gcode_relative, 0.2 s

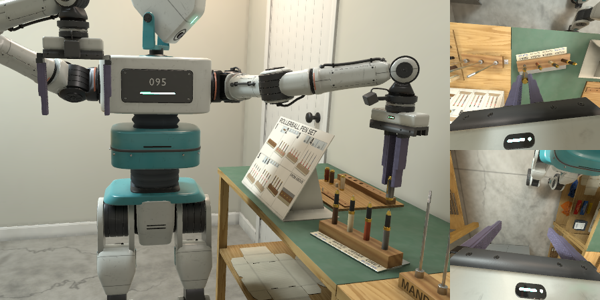R 350 -200 351, 0 0 -100, 0 100 0, 128. L 531 529 211, 0 1 -100, -96 -28 0, 16. Base. Camera 1437 -66 486, -96 20 -21, 20 98 3

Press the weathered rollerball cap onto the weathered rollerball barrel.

T2 G91 G1 X1.4 Y0.2 Z-5.1 A0.0 B0.0 C0.0 S0.3
